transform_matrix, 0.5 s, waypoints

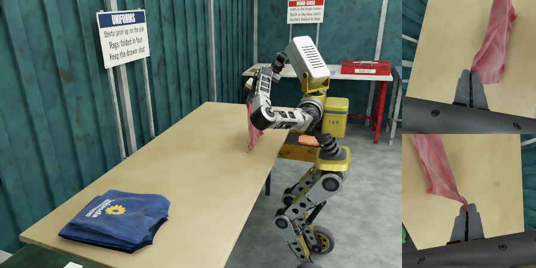R 355 -168 1137, 54 8 -84, 84 1 54, 2. L 353 129 1143, 49 -43 -76, -84 -1 -54, 2. Base. Camera -108 1711 1620, 40 -84 -37, -91 -41 -5
right matrix: -0.047 0.843 0.536 0.355 0.997 0.007 0.076 -0.168 0.061 0.538 -0.841 1.137; gripper: 0.002
left matrix: -0.228 -0.840 0.493 0.353 -0.902 -0.007 -0.431 0.129 0.365 -0.543 -0.756 1.143; gripper: 0.002
base: 0.000 0.000 0.000

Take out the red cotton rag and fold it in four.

right matrix: -0.046 0.854 0.518 0.363 0.997 0.010 0.072 -0.168 0.056 0.520 -0.852 1.115; gripper: 0.000
left matrix: -0.219 -0.852 0.475 0.361 -0.904 -0.006 -0.428 0.129 0.368 -0.523 -0.769 1.121; gripper: 0.003
